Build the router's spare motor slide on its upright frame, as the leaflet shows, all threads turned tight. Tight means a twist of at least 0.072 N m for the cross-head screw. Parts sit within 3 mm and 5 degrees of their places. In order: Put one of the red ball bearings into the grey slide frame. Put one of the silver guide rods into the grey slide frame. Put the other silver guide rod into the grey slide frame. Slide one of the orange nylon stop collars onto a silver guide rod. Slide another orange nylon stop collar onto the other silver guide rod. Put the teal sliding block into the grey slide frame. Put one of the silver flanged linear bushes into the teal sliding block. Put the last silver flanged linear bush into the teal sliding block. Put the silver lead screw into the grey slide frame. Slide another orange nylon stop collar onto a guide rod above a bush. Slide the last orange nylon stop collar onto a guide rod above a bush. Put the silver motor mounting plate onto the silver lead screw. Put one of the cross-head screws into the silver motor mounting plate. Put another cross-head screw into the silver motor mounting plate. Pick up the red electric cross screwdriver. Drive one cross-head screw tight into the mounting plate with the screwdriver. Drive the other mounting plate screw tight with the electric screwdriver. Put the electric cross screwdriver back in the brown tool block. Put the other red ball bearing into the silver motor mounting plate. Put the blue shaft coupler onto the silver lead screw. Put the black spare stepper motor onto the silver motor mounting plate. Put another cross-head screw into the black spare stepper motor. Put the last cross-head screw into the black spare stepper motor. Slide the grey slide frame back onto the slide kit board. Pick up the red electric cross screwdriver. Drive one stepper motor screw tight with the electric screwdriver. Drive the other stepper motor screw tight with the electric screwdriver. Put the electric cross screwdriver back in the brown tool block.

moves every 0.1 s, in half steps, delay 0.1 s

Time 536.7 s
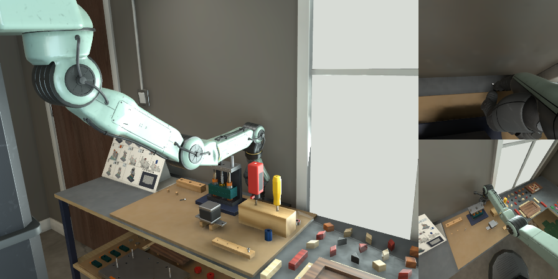C515 R527643584444583503580553527000t541593613i531651636m507549578r486545571e477576507

R503508500
R500506500
R501504502
R500504503
R501502504
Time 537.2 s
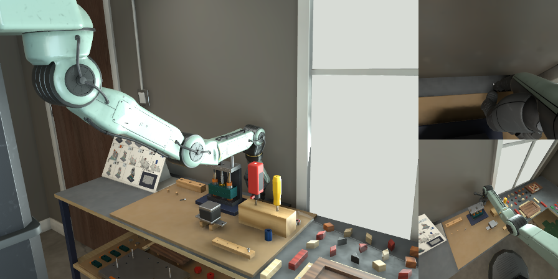C515 R528645585444583503580553527000t541593613i531651636m507549578r486545571e478574508

R501502504
R501500504i500503497
R501500504i500504497
R502500506
R502500506
